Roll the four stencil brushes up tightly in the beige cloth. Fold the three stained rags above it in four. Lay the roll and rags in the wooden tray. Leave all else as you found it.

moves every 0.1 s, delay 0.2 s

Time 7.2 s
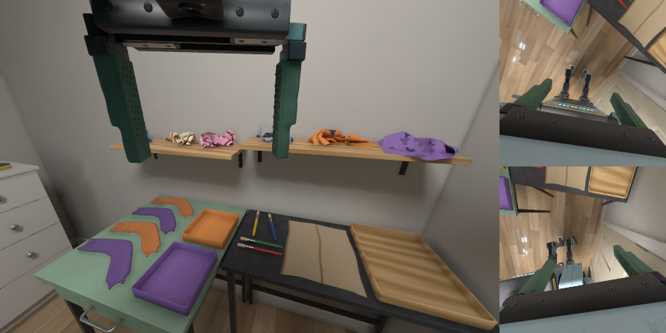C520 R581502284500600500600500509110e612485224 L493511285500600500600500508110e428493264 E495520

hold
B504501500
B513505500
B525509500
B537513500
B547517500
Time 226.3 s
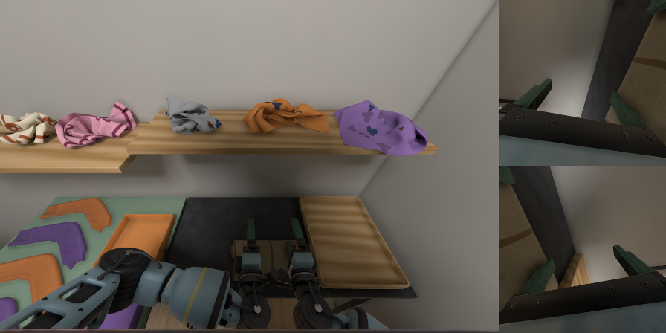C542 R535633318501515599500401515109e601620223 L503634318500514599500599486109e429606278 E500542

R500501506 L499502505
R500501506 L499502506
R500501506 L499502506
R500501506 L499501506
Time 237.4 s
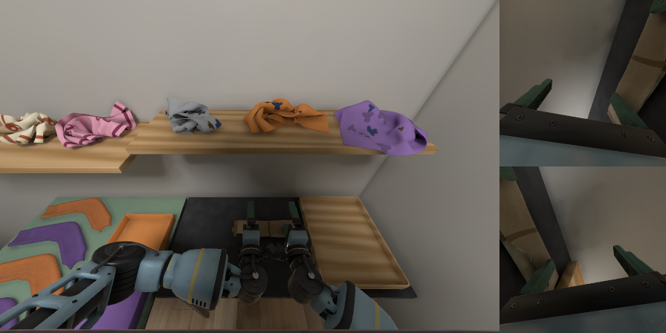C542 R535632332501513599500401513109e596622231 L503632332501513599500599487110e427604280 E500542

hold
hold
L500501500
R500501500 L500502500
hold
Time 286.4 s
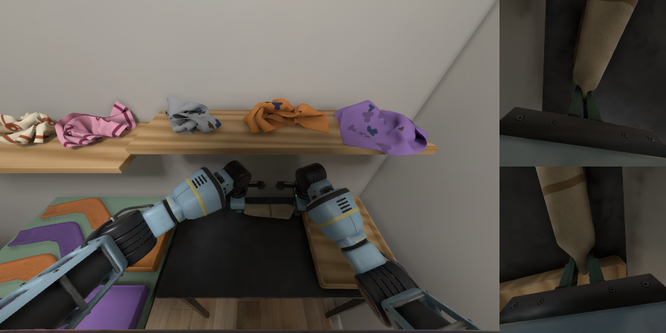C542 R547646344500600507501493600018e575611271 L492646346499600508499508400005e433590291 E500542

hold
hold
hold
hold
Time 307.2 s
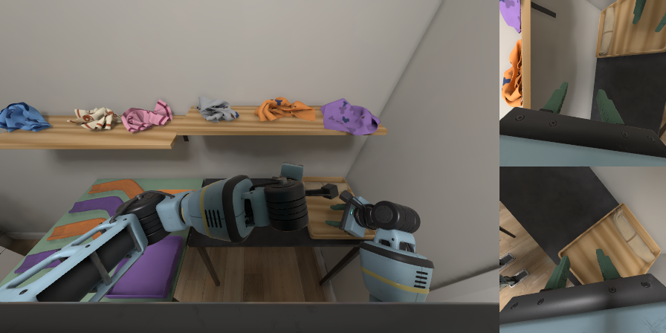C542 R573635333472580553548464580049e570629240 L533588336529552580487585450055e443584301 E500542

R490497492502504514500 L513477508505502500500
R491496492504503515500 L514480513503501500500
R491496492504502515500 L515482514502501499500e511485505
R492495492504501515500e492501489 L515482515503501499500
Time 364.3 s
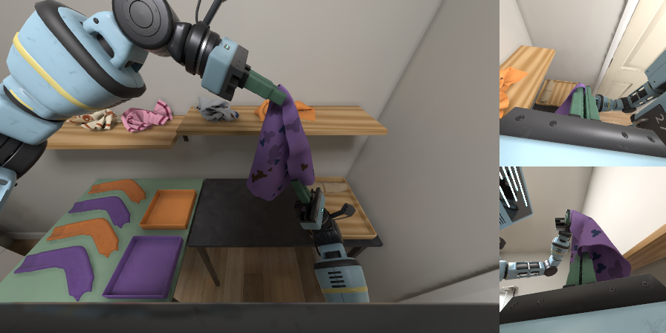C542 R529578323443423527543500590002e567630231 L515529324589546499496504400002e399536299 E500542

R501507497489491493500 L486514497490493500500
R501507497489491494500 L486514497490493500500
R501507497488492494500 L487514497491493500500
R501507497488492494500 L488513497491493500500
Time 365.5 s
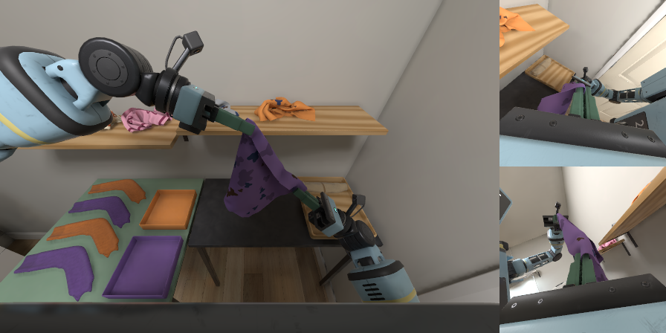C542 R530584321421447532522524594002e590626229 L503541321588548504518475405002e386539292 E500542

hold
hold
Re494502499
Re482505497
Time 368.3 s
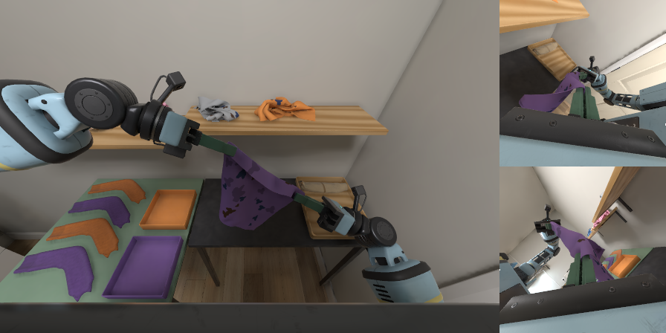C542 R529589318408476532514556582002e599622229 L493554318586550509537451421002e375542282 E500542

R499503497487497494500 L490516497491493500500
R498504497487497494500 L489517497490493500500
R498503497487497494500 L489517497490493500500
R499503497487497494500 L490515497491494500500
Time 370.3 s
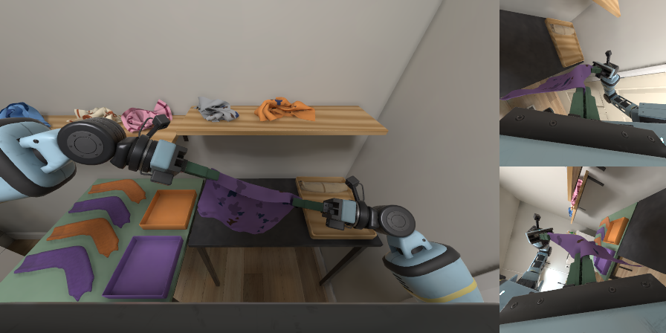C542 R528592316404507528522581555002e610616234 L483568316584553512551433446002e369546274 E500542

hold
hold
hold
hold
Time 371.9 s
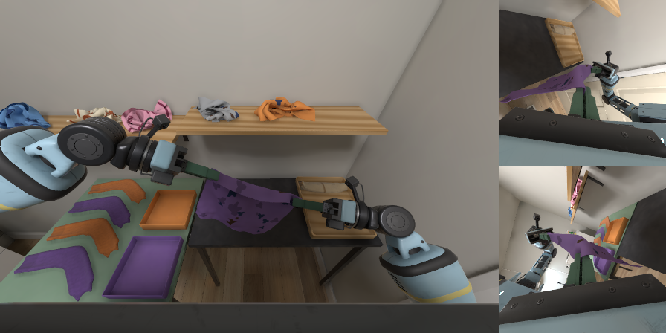C542 R528592316404507528522581555002e607617234 L483568316584553512550433446002e370558275 E500542

L501501500e510525503
Le512526503
Le513524503
hold
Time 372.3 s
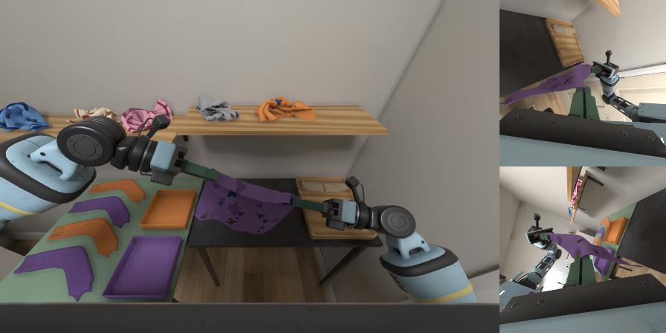C542 R528592316404507528522581555002e607617234 L483568316584553512550432446002e374569276 E500542

hold
hold
hold
hold
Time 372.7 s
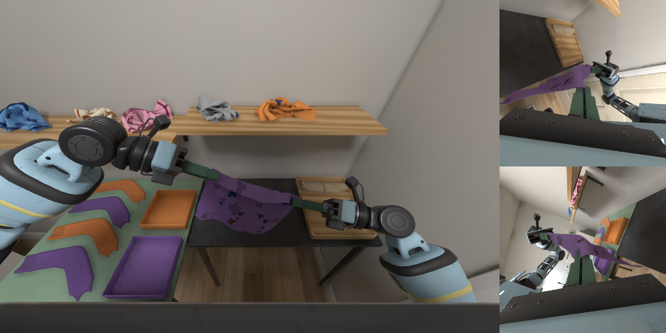C542 R528592316404507528522581555002e607617234 L483568316584553512550432446002e377575277 E500542

hold
hold
Re496503500
Re485509499
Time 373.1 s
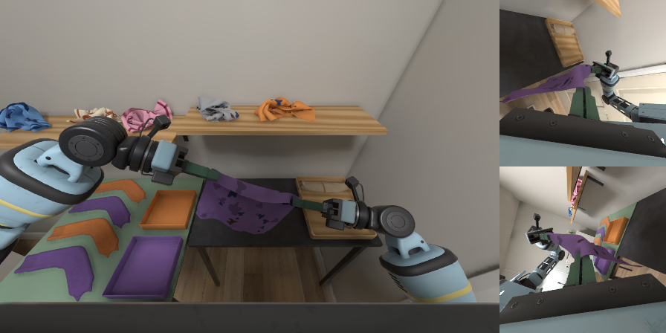C542 R528592316404507528522581555002e607617234 L483568316584553512550432446002e377575277 E500542

Re476513499
Re472514499
R499500499500499500500e471513500
Re470512501 Le502503501
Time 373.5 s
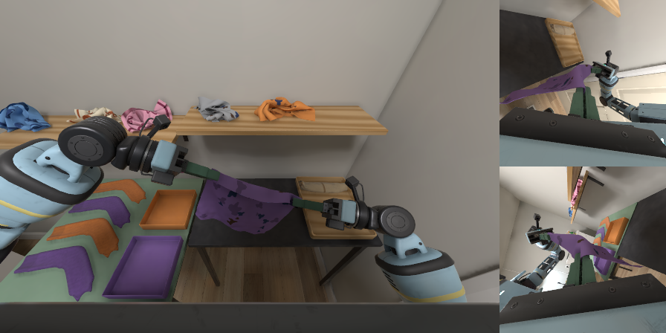C542 R528592316404507528522581555002e601621234 L483568316584553512550432446002e377575277 E500542

R500500500e474510501
Re486505501
hold
hold
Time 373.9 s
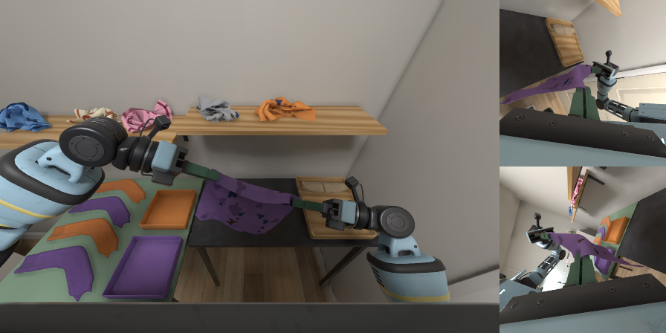C542 R528592316404507527521580555002e589626234 L483568316584553512550432446002e378576277 E500542

hold
hold
hold
R499501499497500499500 L498504499498498501500
R498502499493501497500 L495509498496497501500
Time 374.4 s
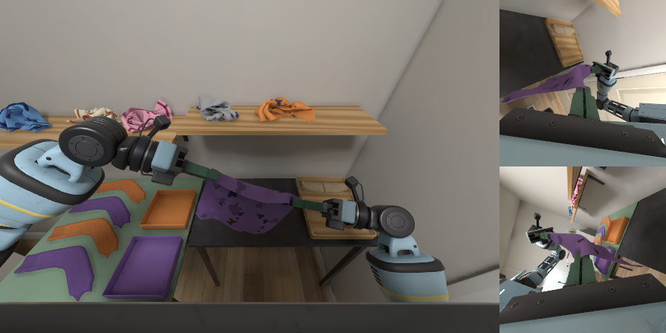C542 R528592316404507527521580555002e588626234 L483568316584553512550432446002e378576277 E500542

R497502498490501494500 L493514497493495500500
R496502497488500493500 L491517497491493500500
R496503497486500492500 L490518497490492500500
R496503497486501492500 L490519497490492500500
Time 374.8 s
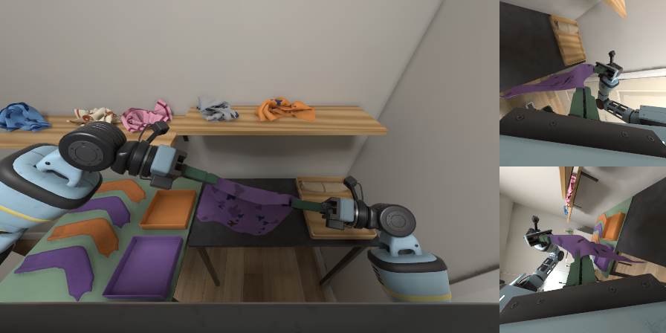C542 R527593315405516527527585546002e592625236 L481572315583554513554429455002e375577273 E500542

R497503497486501492500 L491518497490493500500
R496503497486501492500 L491519496490493500500
R496503497487501492500 L491519496490493501500
R495503497487502492500e503494517 L491519497490493501500
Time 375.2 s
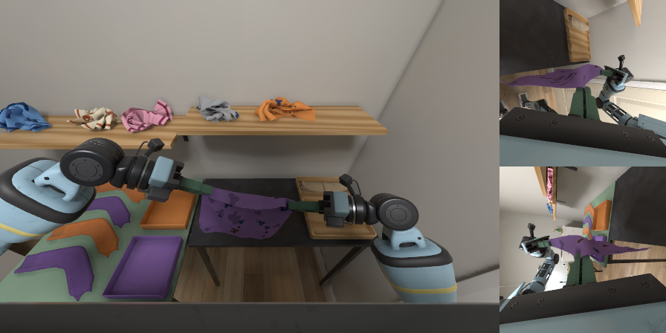C542 R526594314408531524537588529002e596622241 L477579314581556514558424471002e372577269 E500542

R495502497487503491500e500495518 L491519497490492500500
R494502497488504491500e500494519 L492520497490492500500
R494502496488504491500 L492520497490492500500
R494503496488504491500 L493519497490492500500
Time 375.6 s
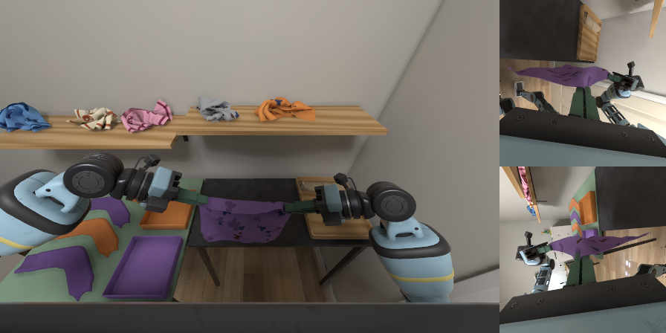C542 R524596313413546519549587510002e598619249 L473588313580559514560421489002e369578263 E500542

R496502498490503493500 L494515497492494501500
R497501498493502495500 L495511498494496501500
R498501499496501497500 L497506499
L499502500499499500500
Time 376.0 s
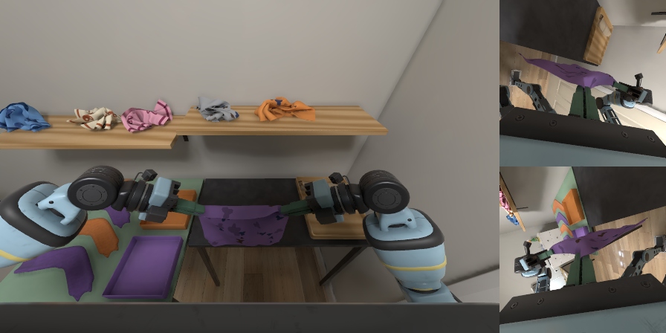C542 R522596311421560515559580492002e598616257 L470596312578561514561421507002e367578259 E500542

R500500500 L500500500
hold
hold
hold
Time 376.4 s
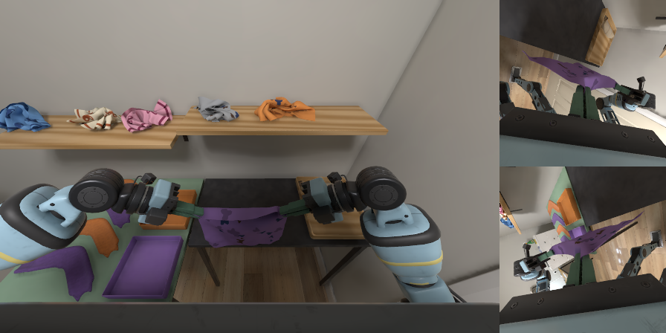C542 R521597311423562514561578489002e597616259 L470597311577562514561422511002e366578258 E500542

hold
hold
hold
hold
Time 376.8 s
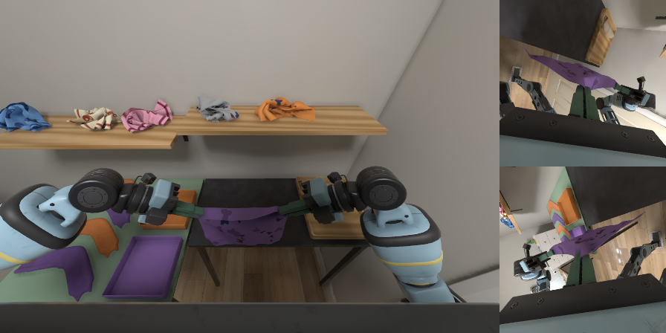C542 R521597311423562514561578489002e597616258 L470597311577562514561422510002e366578258 E500542

hold
hold
R500505497 L500505497
R500511494 L500511494
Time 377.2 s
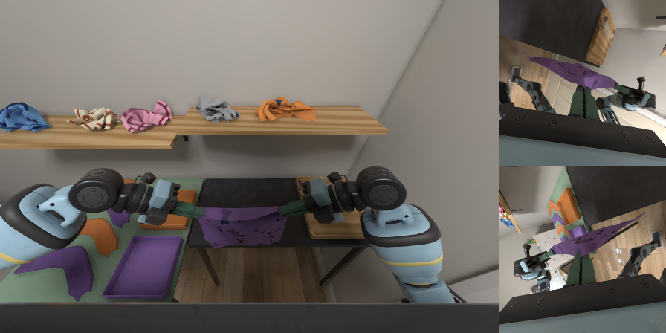C542 R521597311423562514561578489002e597616258 L470597311577562514561422510002e366578258 E500542

R500518491 L500518491
R501523489 L500522490
R501525490 L499525490
R501525493 L499526492
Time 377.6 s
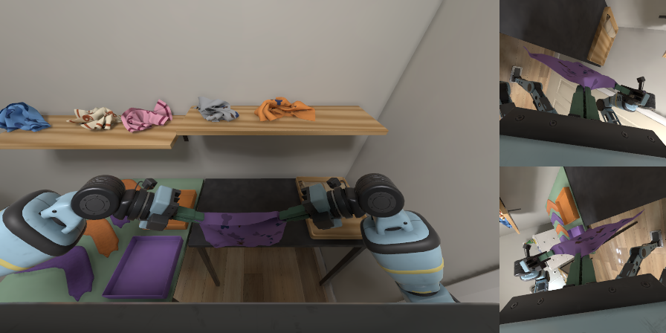C542 R521601309423562513561578489002e598617254 L470602309577562514561422511002e366579256 E500542

R501526497 L499526497
R500526500 L499526501
R500524504 L500524504
R501522508e495504493 L500521508
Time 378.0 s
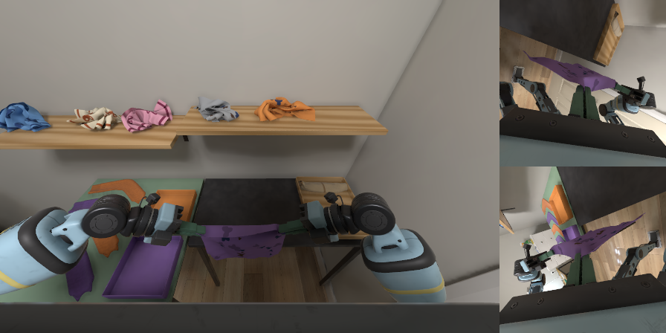C542 R522612306423562513561579489002e600620244 L469613306577562514561421510002e365581252 E500542

R501518513 L499518512
R500516515 L499516515
R500514517 L500514517
R501513518 L500513518
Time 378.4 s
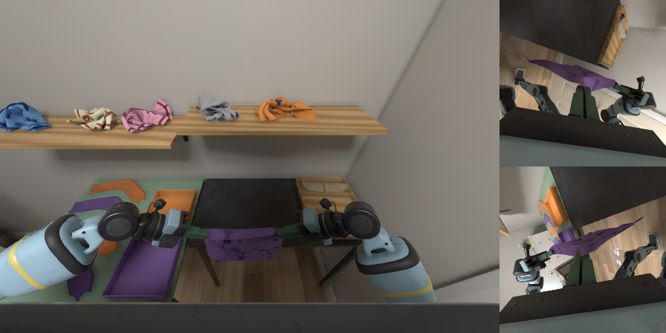C542 R522622309422562513561579489002e598621241 L469622309577562514561421510002e368586252 E500542

R501512518 L500512518500500500500
R500512518 L500512518
R500512518 L499512518
R501512518 L499512518
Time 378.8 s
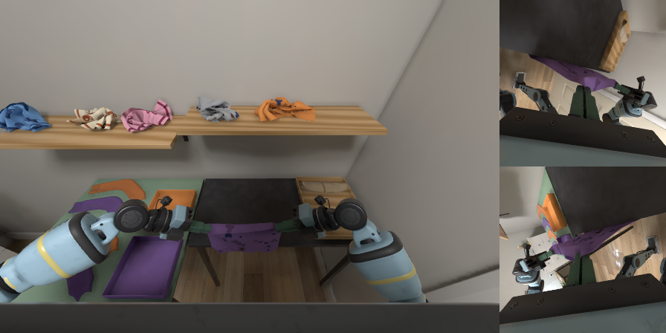C542 R522628316423562513561579489002e596621244 L470628317577562514561421510002e372590255 E500542

R500511518 L500511518
R500511517 L500511517
R500511516 L499511516
R501510516500501500500 L500510516
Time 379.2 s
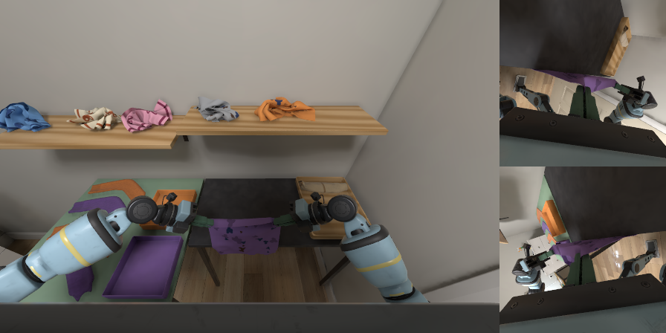C542 R522633324422562513561579489002e594621249 L470633325578562514561421510002e376594259 E500542

R501509516 L500509516
R500509516 L500508515
R500508515 L499508515
R501508515 L499509515
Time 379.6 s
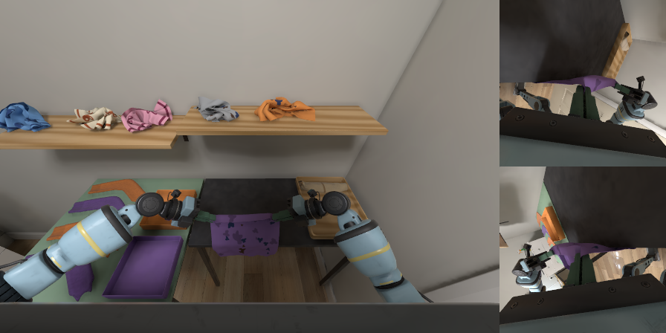C542 R522637332422562513561579489002e591620254 L470638332578562514561421510002e381597263 E500542

R501509515 L500509515
R500509515 L500509516
R500509515 L500508516e510501511
R500509516 L499508515e509500511
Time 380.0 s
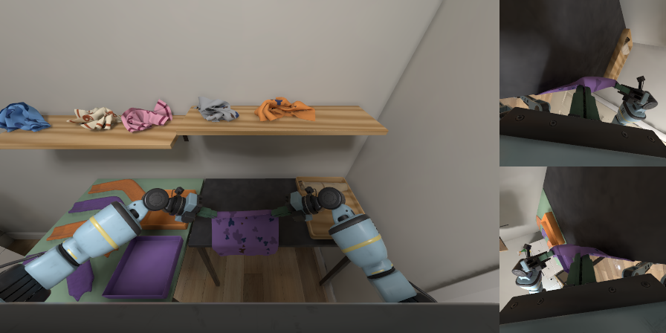C542 R522641338422562513561579489002e589619258 L470642338578562513561421510002e385599266 E500542

R500508516 L499509515
R500508515 L500509515
R501508515 L500508516
R501509514 L500508515
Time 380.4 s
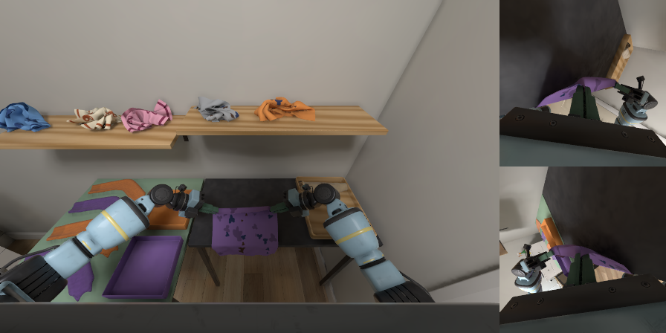C542 R522645345422562513561579489002e586618264 L470646345578562513561421511002e390599271 E500542

R500507512 L499507512
R500505509 L499504509
L500502505
R501501501 L500501501
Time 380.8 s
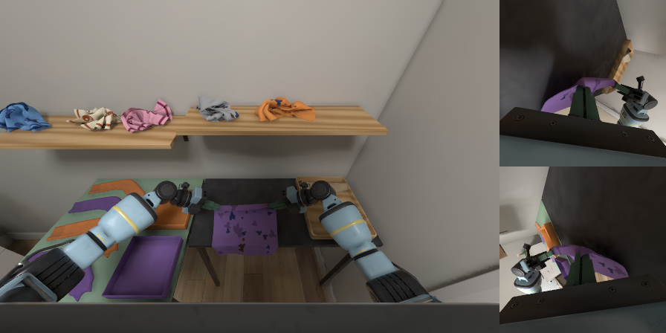C542 R522649351422562513561579489002e583616268 L470649351578562513561421511002e395600275 E500542

hold
hold
hold
hold
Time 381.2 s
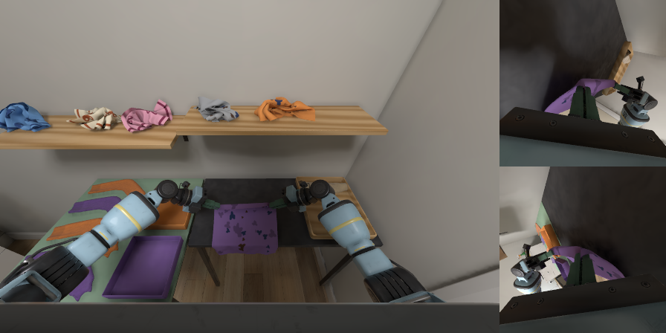C542 R522649352422562513561579489002e582615270 L470649353577562514561421510002e396600276 E500542

hold
hold
hold
hold
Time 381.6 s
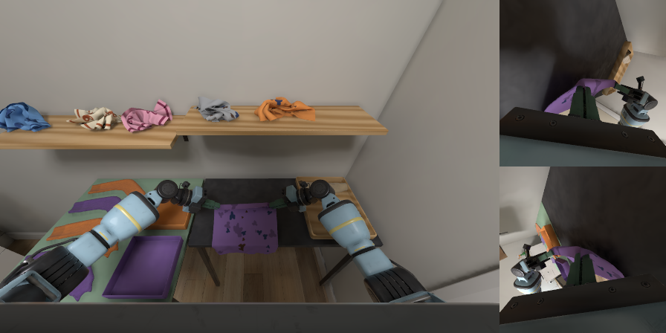C542 R522649352422562513561579489002e582615270 L470649353577562514561421510002e396600276 E500542

hold
hold
R500500503 L500501503
R500501506 L500501506
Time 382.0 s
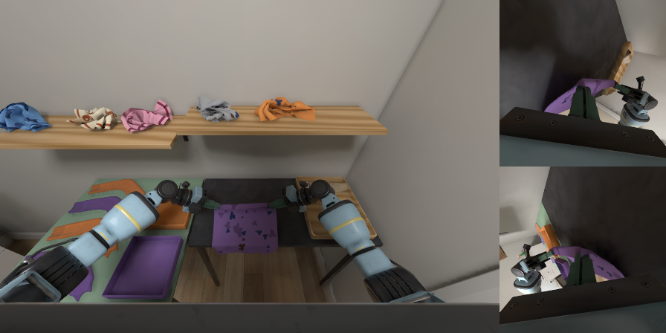C542 R522649352422562513561579489002e582615270 L470649353577562514561421510002e396600276 E500542

R500501509 L500501510
R500501512 L499501512
R500501513 L500501513
R500501513 L500501513
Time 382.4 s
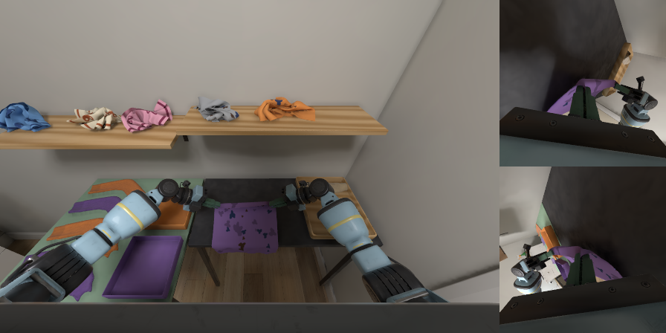C542 R522649355422562513561579489002e581614272 L470650355577562514561421510002e398600277 E500542

R501502513 L500501513
R500502512 L499501513
R500501510 L500501510
R500501507 L500500507
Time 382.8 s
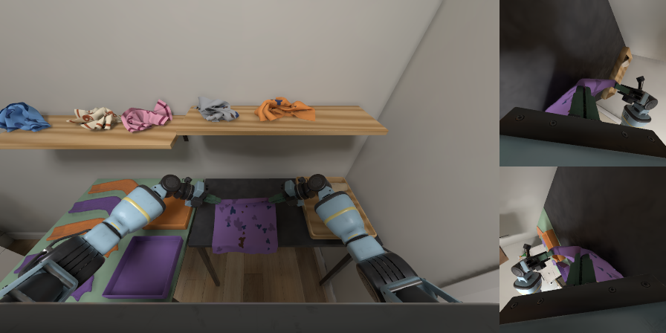C542 R522650360422562513561579489002e579611277 L470650361577562513561421510002e403599282 E500542

R500500504 L500500503
hold
hold
hold
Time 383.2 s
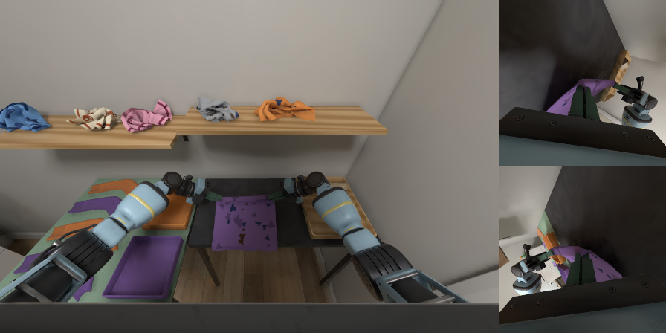C542 R522650363422562513561579489002e577608280 L470651364577562513561421511002e406599284 E500542

R501500500
hold
hold
hold
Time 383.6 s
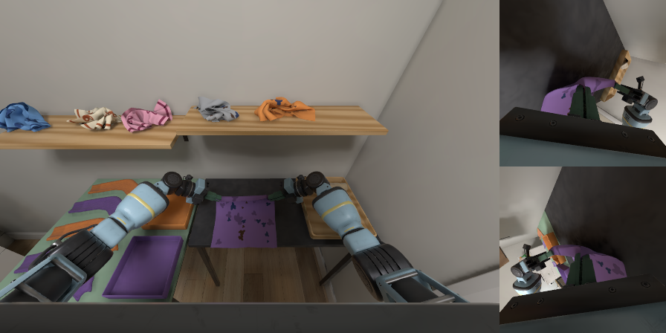C542 R522650363423562513561579489002e577608280 L470651364577562514561421510002e406599284 E500542

hold
R500498496 L500498497
R500496491 L500496492
R501494486 L500495486
R501493482 L501494481
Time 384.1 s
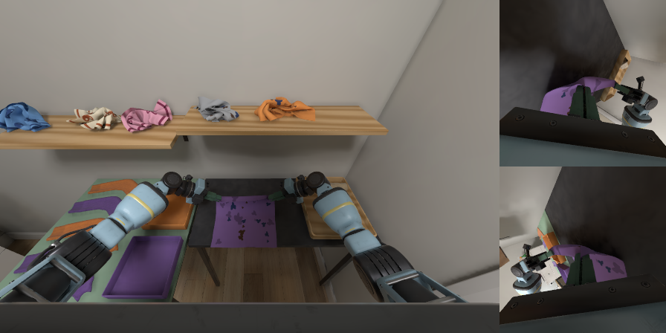C542 R522650362423562513561579489002e577609279 L470650363577562514561422510002e405599283 E500542

R500495480 L500495480
R500499480 L500498479
R500502479 L500501479e484501486
R500503479 L500503479e486500487
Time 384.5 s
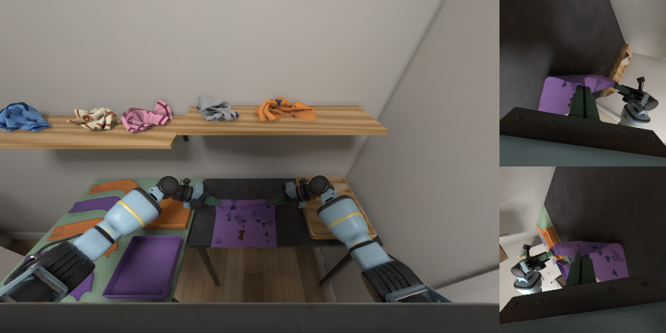C542 R522648354423562513561578489002e581613273 L470648355577562514561422510002e398600278 E500542

R501504479 L501505479
R501505480 L501505479
R500506480 L500506479
R500505480 L499505480
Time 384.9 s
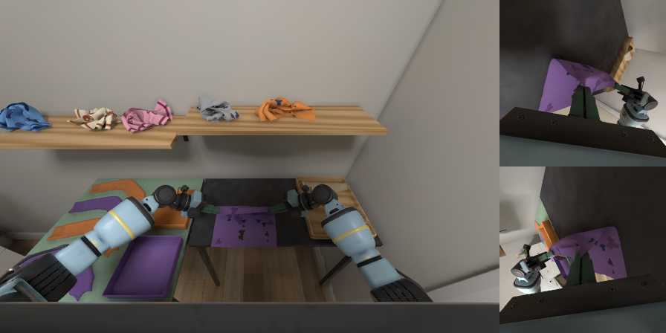C542 R522649345423562513561579489002e585618264 L470650346577562514561421510002e392601272 E500542

R500507481 L500506482
R500509483 L500509483
R500510485 L500510485
R500510486 L500510487
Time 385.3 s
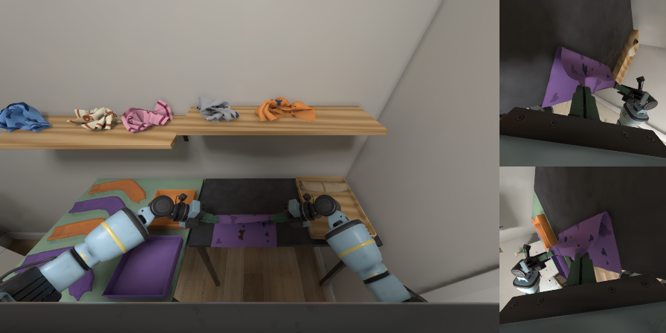C542 R522652337423562513561579489002e587621256 L470652337577562514561421511002e388602266 E500542

R500511487 L500511487
R500511487 L500511487
R500512487 L500511486
R501511488 L500511487
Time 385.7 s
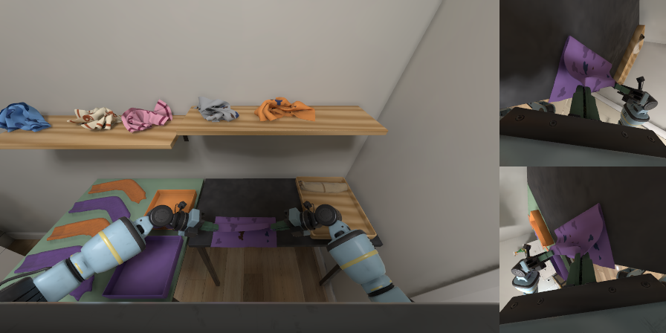C542 R522656331422562513561579489002e588623250 L470657331577562514561421511002e386603261 E500542

R501511489 L500511490
R500510492 L500510492
R500510495 L500510495
R500508497 L500509497
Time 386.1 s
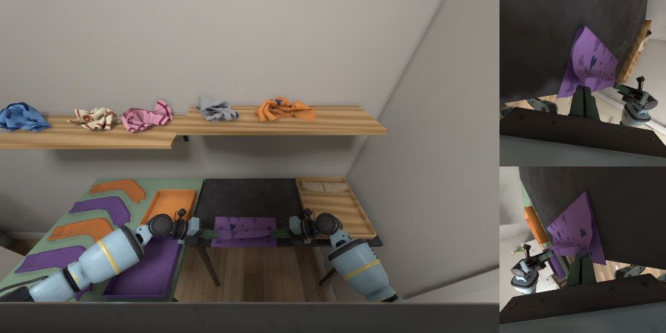C542 R522661326422562513561579489002e589624245 L470662326577562514561421511002e386605258 E500542

R500507498 L500507498
R500505499 L499505499
R500503500
hold
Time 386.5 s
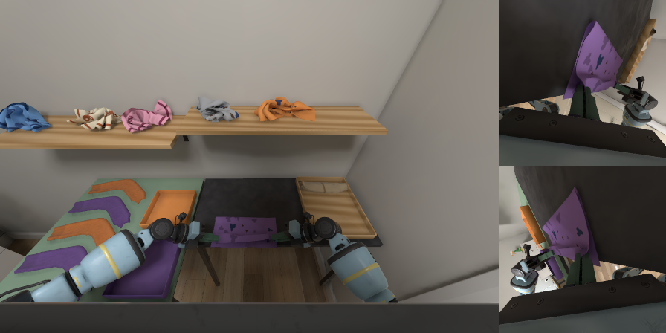C542 R522665325422561513560579489002e588625244 L470665325577562514561421511002e386606256 E500542

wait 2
L500501500
R500502500 L500503500
R500503500 L500503500
R500502500 L500502500
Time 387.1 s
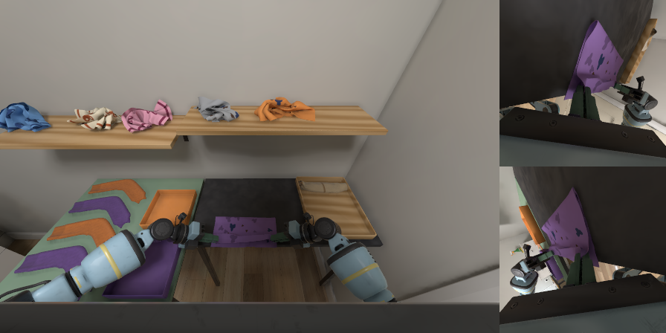C542 R522665325422562513561579489002e588625244 L470665325577562514561421511002e387606256 E500542

R501502500
L500501500
L500501500
R500501500 L500502500
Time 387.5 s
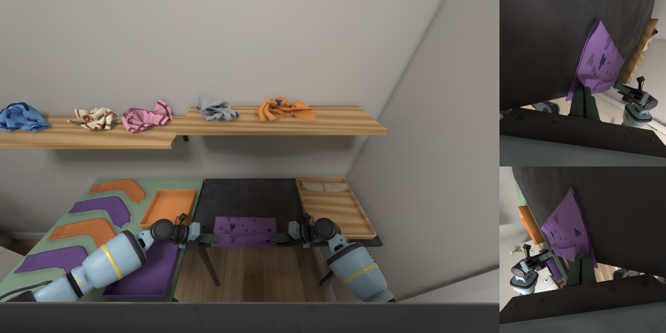C542 R522666325422562513561579489002e588625244 L470666325577562514561421511002e387607256 E500542

R500501499 L500502499
R500501498 L499502498
R500501497 L499502496
R500502496 L500501496
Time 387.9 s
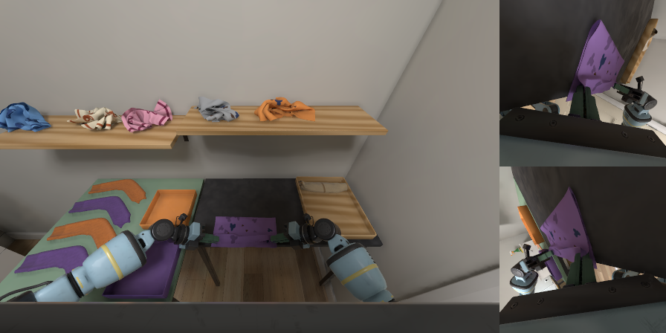C542 R522666324422561513560579489002e588625244 L470667325578561514561421511002e387607256 E500542

R501502496500500499500 L500501496
R501502496 L500501496
R500501497 L500501496
hold
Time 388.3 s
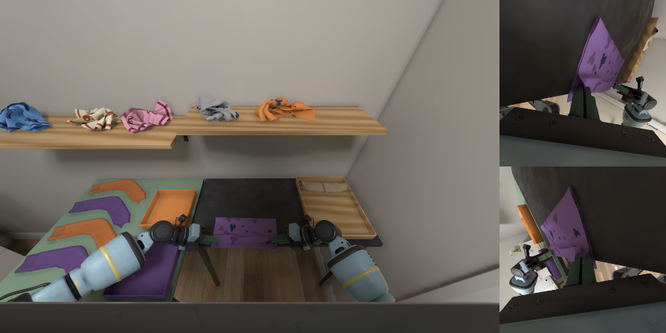C542 R522667323422562514561579489002e588625242 L470667324578562514561421511002e387607255 E500542

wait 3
R500500499 L500500499
R500498498 L500498498
R500496497 L500496497
R500495497 L500495497500501500500
